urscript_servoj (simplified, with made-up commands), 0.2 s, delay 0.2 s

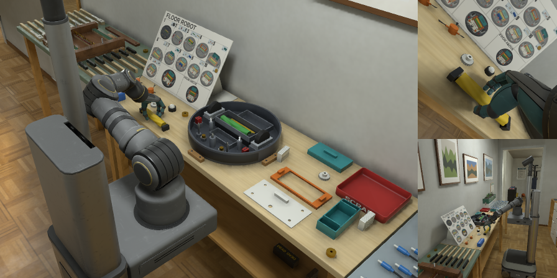R joints -100 69 -55 72 20 44 65, 354 476 23, 0 1 -100, 100 -5 0, 37, tips 13 14 105, 18 65 106, 3 64 106. Torso joints 557. Base. Camera -392 -712 922, 53 61 -59, 76 -65 1
servoj([-1.7377, 1.1975, -0.9653, 1.2594, 0.3512, 0.7716, 1.1404])
rq_move(137)
set_thumb([0.013, 0.014, 0.105])
set_index([0.018, 0.065, 0.106])
set_middle([0.003, 0.064, 0.106])
set_torso([0.557])
set_base([0.000, 0.000, 0.0000])

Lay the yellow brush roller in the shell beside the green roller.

servoj([-1.7373, 1.1971, -0.9636, 1.2677, 0.3519, 0.7633, 1.1379])
rq_move(185)
set_thumb([0.013, 0.022, 0.104])
set_index([0.018, 0.054, 0.105])
set_middle([0.003, 0.055, 0.105])
